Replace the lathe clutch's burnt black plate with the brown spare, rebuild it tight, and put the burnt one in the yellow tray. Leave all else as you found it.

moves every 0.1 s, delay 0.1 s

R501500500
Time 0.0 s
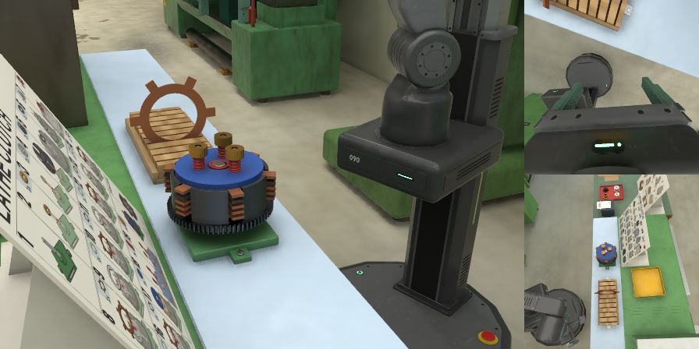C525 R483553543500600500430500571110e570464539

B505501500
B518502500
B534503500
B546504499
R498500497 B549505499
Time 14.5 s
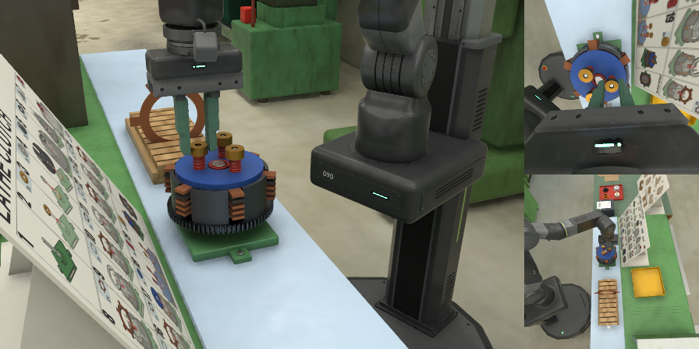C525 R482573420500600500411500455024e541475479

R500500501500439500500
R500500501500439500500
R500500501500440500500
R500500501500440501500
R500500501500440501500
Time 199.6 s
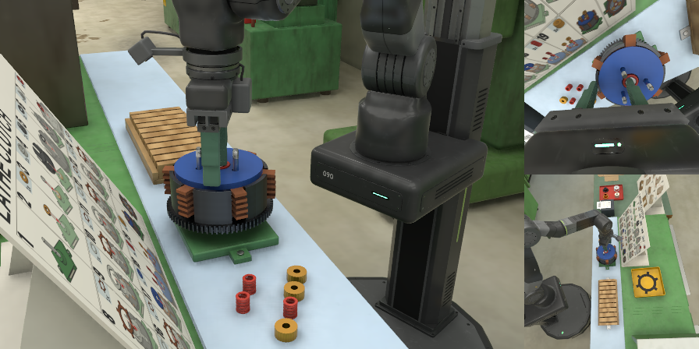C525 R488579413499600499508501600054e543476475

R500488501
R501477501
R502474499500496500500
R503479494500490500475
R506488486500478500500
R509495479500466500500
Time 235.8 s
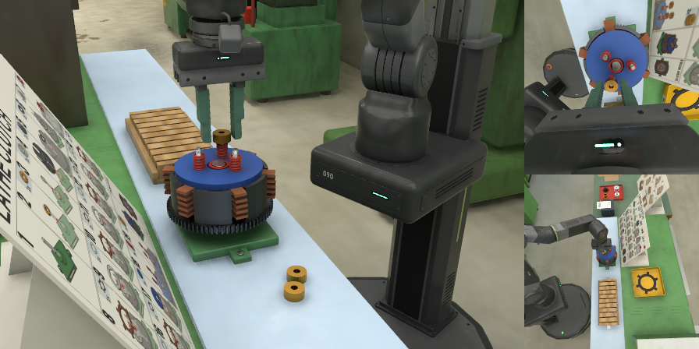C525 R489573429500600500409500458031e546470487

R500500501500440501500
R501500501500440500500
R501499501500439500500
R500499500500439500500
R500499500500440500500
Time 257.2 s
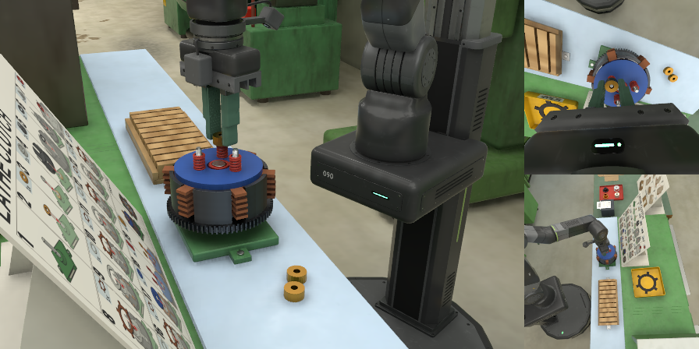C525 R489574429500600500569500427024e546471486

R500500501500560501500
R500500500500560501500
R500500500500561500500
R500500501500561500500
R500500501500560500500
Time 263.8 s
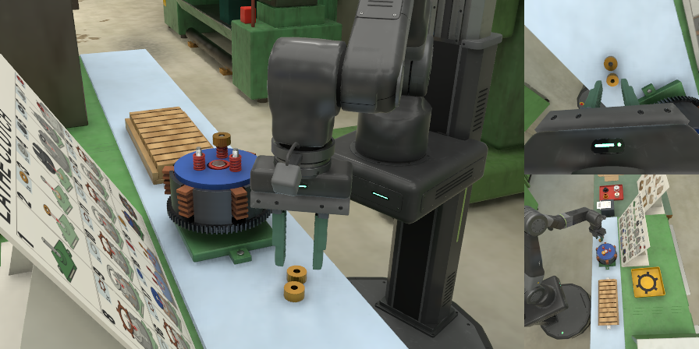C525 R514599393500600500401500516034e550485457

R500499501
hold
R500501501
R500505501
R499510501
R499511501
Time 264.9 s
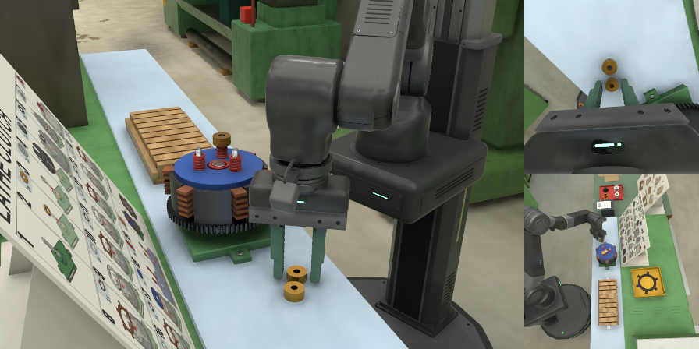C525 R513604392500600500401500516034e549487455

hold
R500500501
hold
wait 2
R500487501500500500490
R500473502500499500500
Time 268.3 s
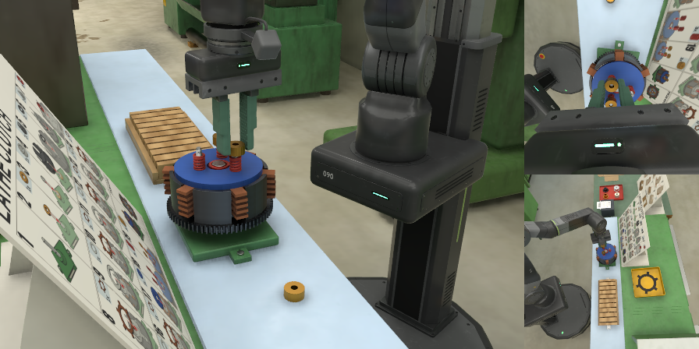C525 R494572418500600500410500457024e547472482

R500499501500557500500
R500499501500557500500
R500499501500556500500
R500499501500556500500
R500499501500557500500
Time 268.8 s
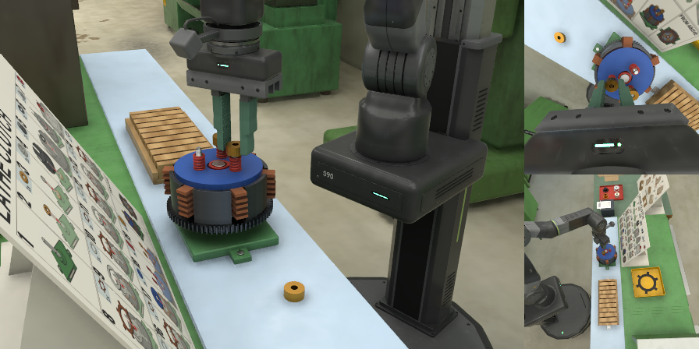C525 R494573418500600500412500548024e547472482

R500499501500557500500
R500499501500557500500
R500499501500556500500
R499499501500556500500
R499499502500557500500
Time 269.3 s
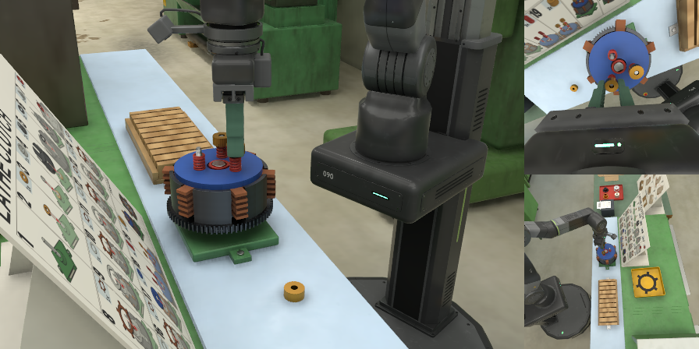C525 R494573418500600500508500600024e547472481

R500499502500557501500
R500499502500557501500
R500499502500556500500
R500499502500556500500
R500499502500557500500
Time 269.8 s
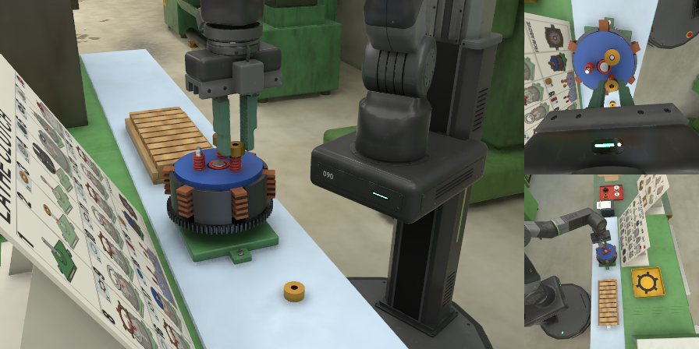C525 R494573418500600500586500552024e547472482

R500499502500553500500
R500499502500533500500
R500499502500512500500
hold
hold
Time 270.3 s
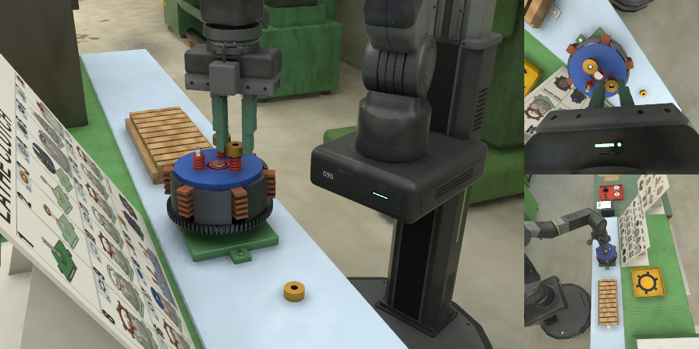C525 R494573418500600500596500473024e547472482

R500499502500500501510
R500499502500500501508
hold
hold
hold
hold
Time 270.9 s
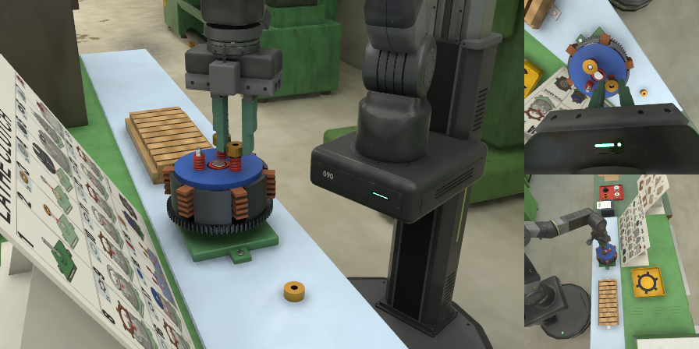C525 R494573418500600500596500472024e548472482

hold
hold
R501500501500496500500
R501500501500475500500
R500499501500452500500
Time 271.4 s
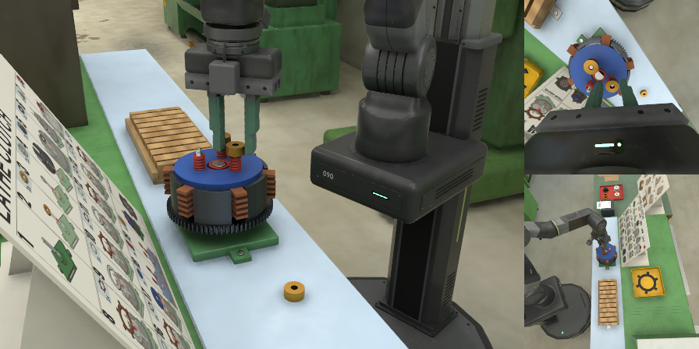C525 R494573419500600500597500474032e548472482

R500499501500441500500
R501499501500440500500
R501500501500440500500
R501499501500440500500
R500499501500439500500
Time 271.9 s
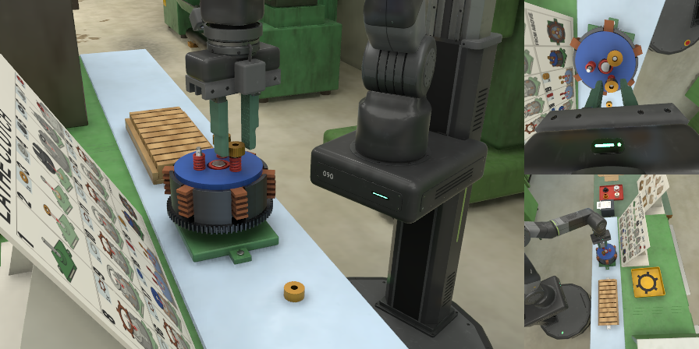C525 R494573419500600500580500559032e548472482

R500499501500439500500
R500500501500440500500
R501499501500440500500
R501499501500439500500
R501499501500439501500
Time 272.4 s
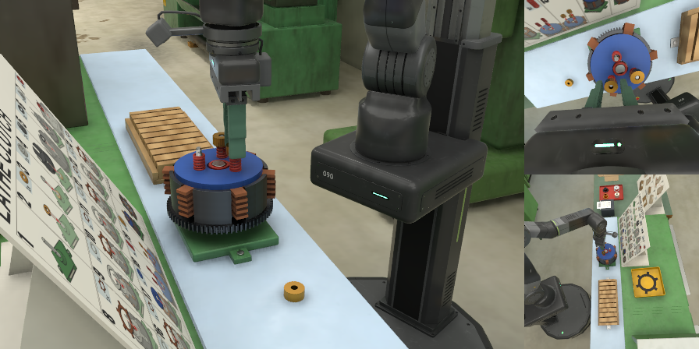C525 R494573419500600500482500598032e547472482

R500500501500440501500
R500499501500440500500
R500499501500440500500
R501499501500439500500
R501499501500439500500
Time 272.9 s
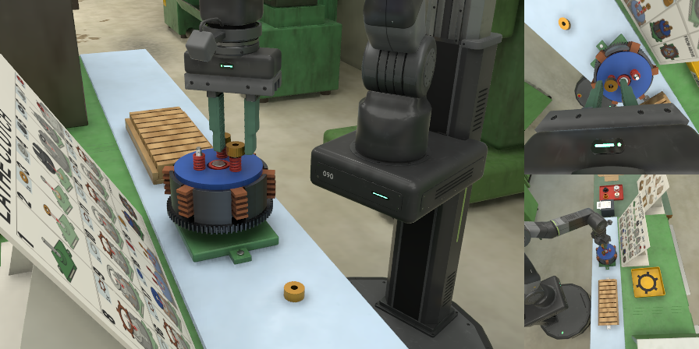C525 R494573419500600500403500526032e547472482

R500499501500440500500
R500500501500440501500
R501500501500439501500
R501499501500439500500
R500499501500440500500
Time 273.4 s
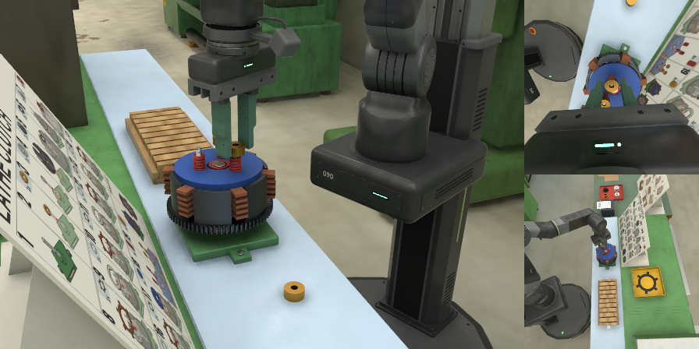C525 R494573419500600500444500417032e547472482

R500499501500440500500
R501499501500440500500
R501499501500439500500
R500499501500443500486
R500499501500465500500
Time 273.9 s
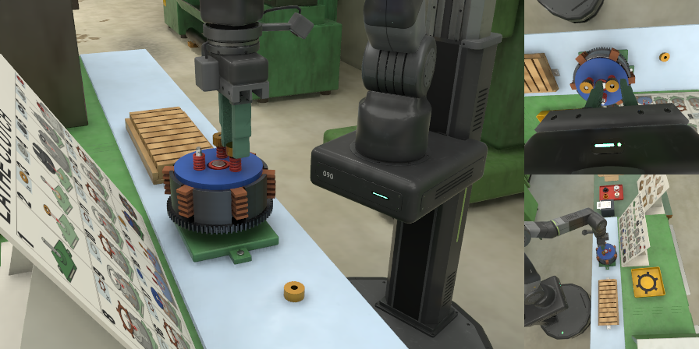C525 R494573419500600500550500413032e547472481

R500500501499487500500
hold
R500500502500504500500
R500500501500526500492
R500500502500548500500
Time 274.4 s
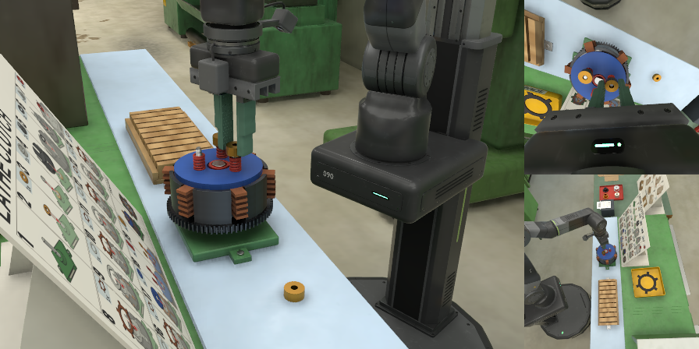C525 R494573418500600500574500432024e547472482

R500500502500559500500
R500500501500560500500
R500500501500561500500
R500500501500561500500
R500500501500560500500
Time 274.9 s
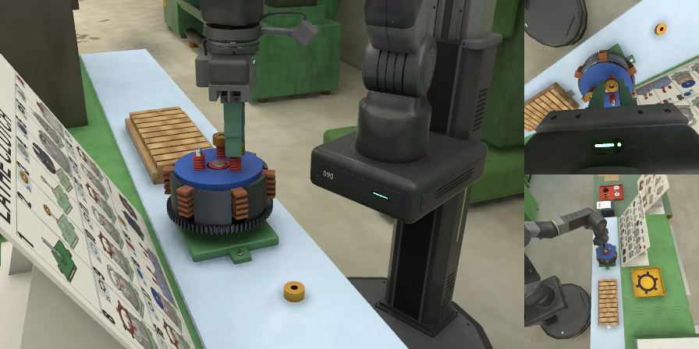C525 R494573418500600500493500400024e547472481

R500500501500560500500
R500500501500561500500
R500500501500561500500
R500500501500560500500
R500500501499560500500
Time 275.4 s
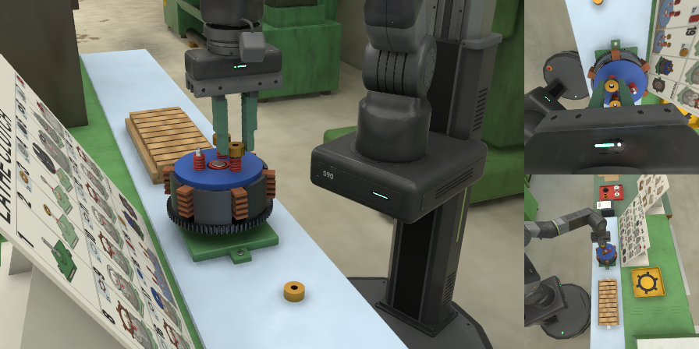C525 R494573418500600500407500464024e547472481

R500500501499561500500
R500500501500561500500
R500500501500560500500
R500500501500560500500
R500500501500561500500
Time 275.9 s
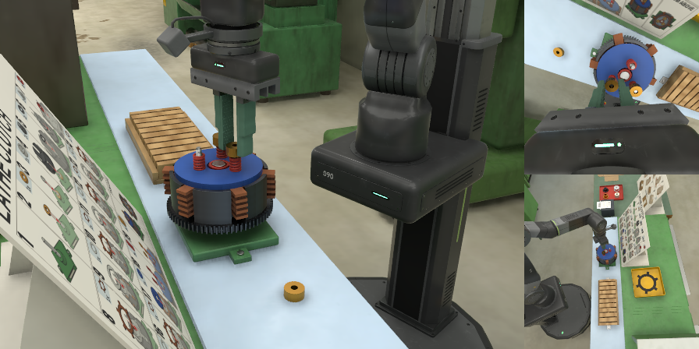C525 R494573418500600500434500575024e547472482

R500500501500561500500
R500500501500561500500
R500500502500560500500
R500500502500560500500
R500500502500561500500
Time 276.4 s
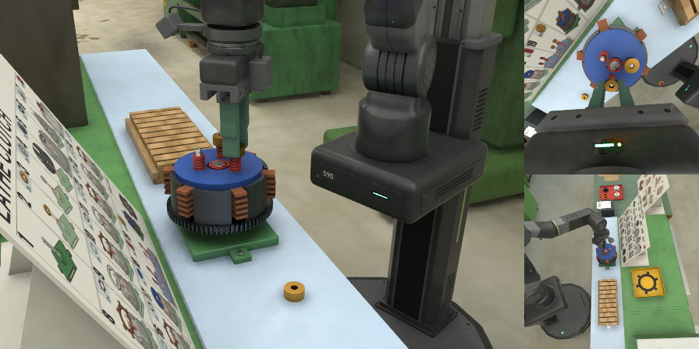C525 R494573418500600500529500596024e547472481

R500500502500561500500
R500500502500560500500
R500500502500560500500
R500500502500556500510
R500500502500536500507
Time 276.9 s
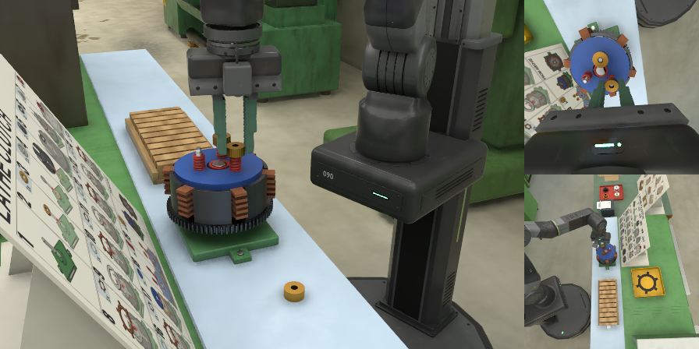C525 R494573418500600500600500505024e547472481

R500500502500514500500
hold
hold
hold
hold
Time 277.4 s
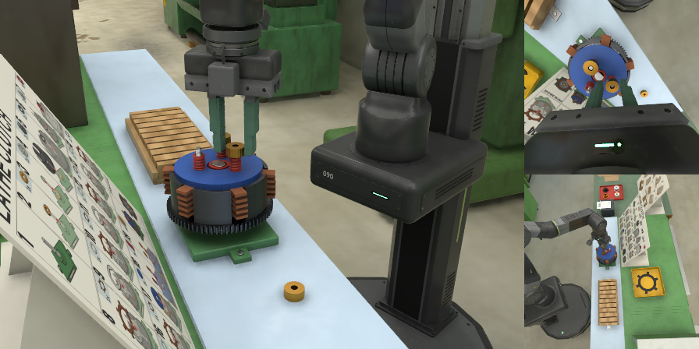C525 R494573419500600500596500472031e547472481

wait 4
R501499500
hold
hold
hold
R501500501500475500500
R501500501500450500500
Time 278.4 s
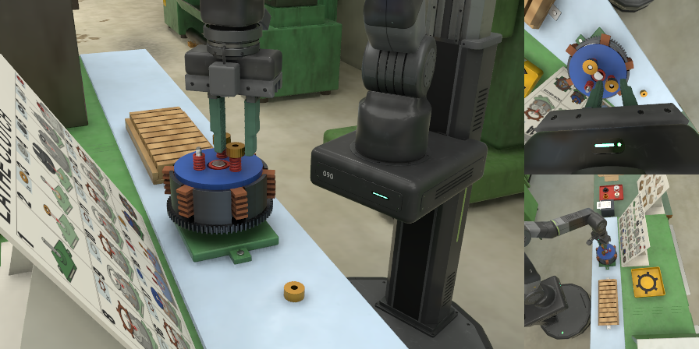C525 R494573418500600500596500473031e547472481

R501499501500440500500
R500499501500440500500
R500499501500440500500
R500499501500440500500
R501499501500439500500
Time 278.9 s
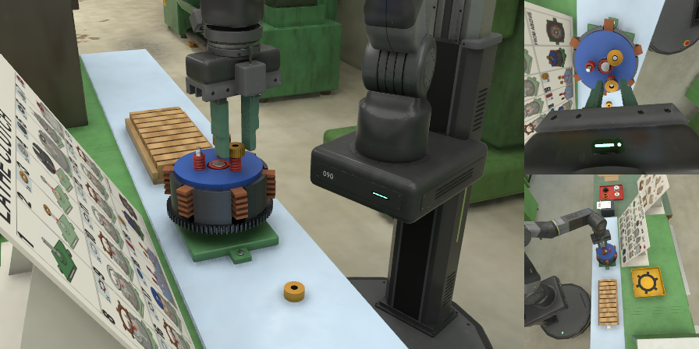C525 R494573418500600500580500559031e547472481

R501499501500439500500
R500500501500440500500
R500500501500440500500
R501499502500439500500
R501499501500439500500
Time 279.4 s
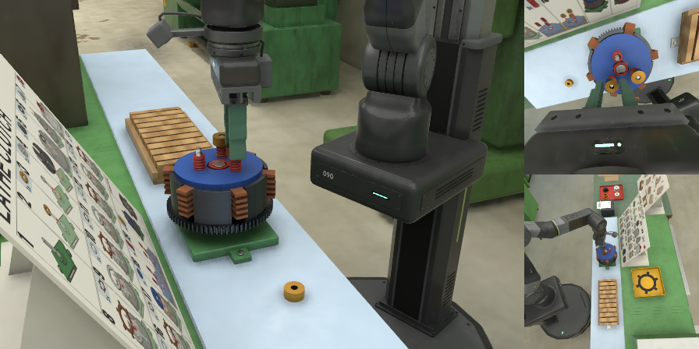C525 R494573418500600500471500596031e547472481

R500499501500440500500
R500499501500440500500
R501499501500440500500
R501499501500439500500
R500499501500439500500
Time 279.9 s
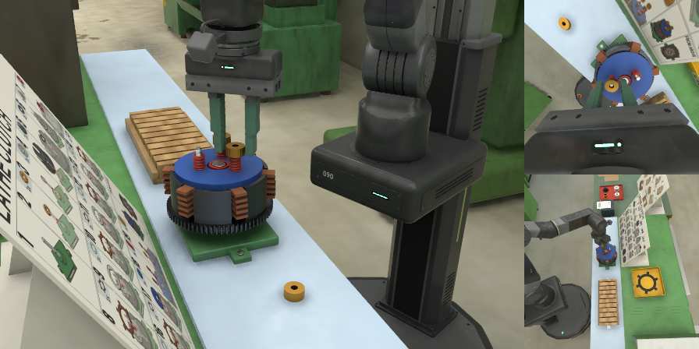C525 R494573418500600500403500526031e547472482

R500500501500440500500
R501500501500440501500
R501499501500439501500
R501499501500439500500
R500499501500440500500
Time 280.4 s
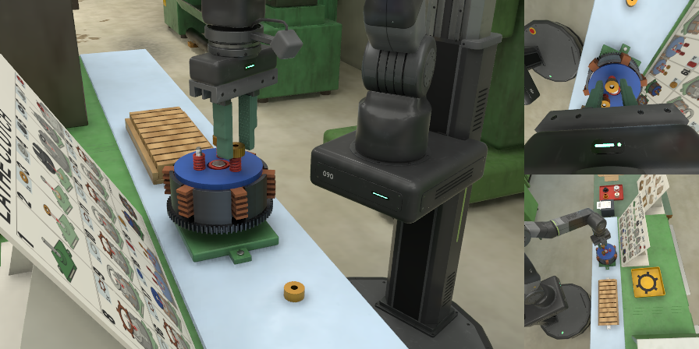C525 R494573418500600500444500417031e548472481

R500499501500440500500
R500499501500440500500
R501500501500439500500
R501500501500443500486
R501499501500465500500
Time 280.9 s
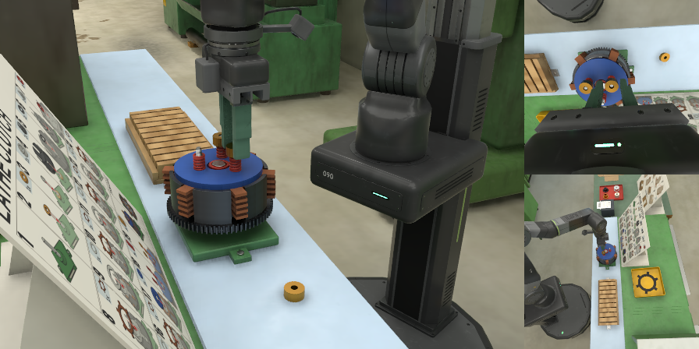C525 R494573418500600500550500413031e547472481

R500499501499487500500
R500499501
hold
hold
R500499501500504500492
R500499501500525500500
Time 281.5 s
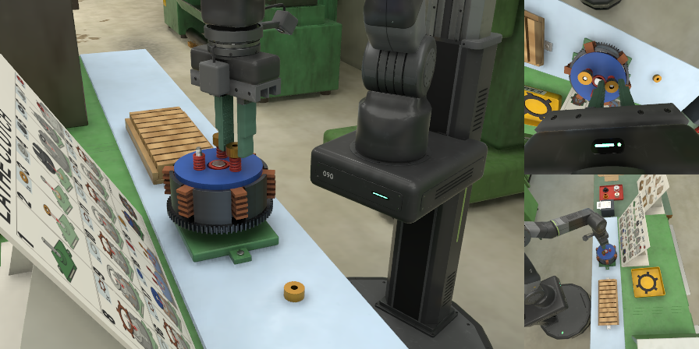C525 R494573419500600500575500433024e547472482

R500499501500548500500
R500499501500558500500
R500499501500560500500
R500499501500561500500
R500499501500561500500
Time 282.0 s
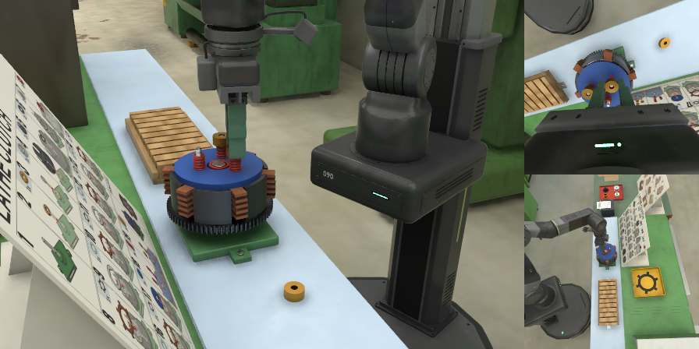C525 R494573418500600500515500401024e547472481

R500499501500560500500
R500499501500560500500
R500499502500561500500
R501499502500561500500
R501499502500561500500
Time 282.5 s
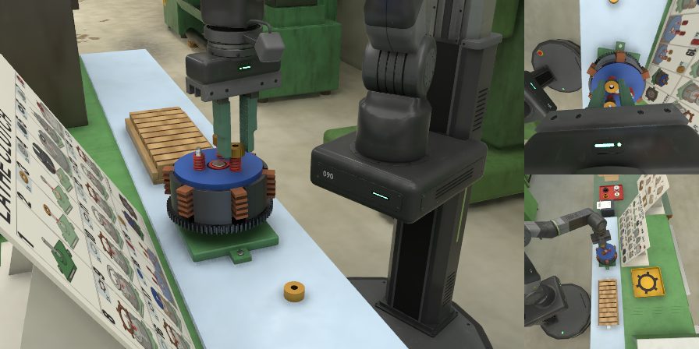C525 R494573418500600500412500453024e547472481

R501499502500560500500
R501499502500560500500
R501499502500561500500
R501499502500561500500
R501499502500560500500
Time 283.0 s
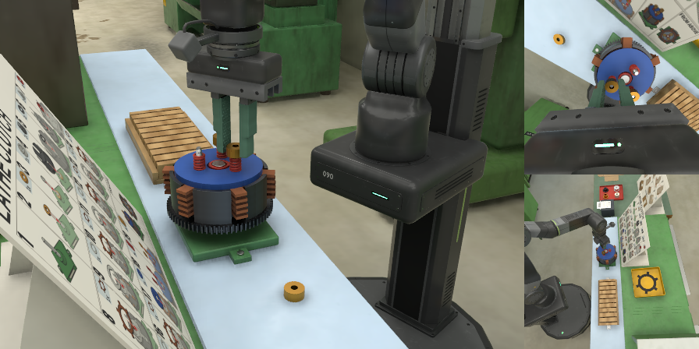C525 R494573418500600500420500559024e547472481

R501499502500560500500
R501499502500561500500
R501499501500561500500
R501499501500560500500
R502499501500560500500
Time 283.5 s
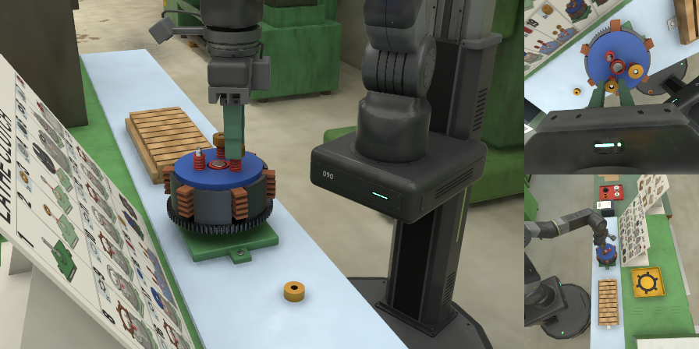C525 R494573418500600500507500600024e547472481

R501499501500561500500
R501499501500561500500
R501499501500560500500
R501499501500560500500
R501499501500556500510
